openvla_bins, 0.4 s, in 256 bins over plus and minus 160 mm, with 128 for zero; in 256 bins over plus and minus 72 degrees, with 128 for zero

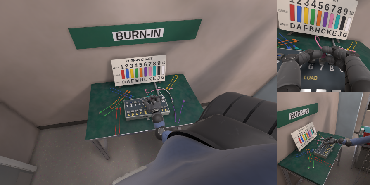R 106 44 1074, -9 -53 85, 98 -18 -1, 2, tips 0 -16 160, 15 3 160, -15 14 161. Base. Head -35 50. Camera 952, 0 -64 -77

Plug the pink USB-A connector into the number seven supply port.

128 128 130 128 128 128 0 128 128 128 128 128 128 128 128 128 128 128 128 128 128
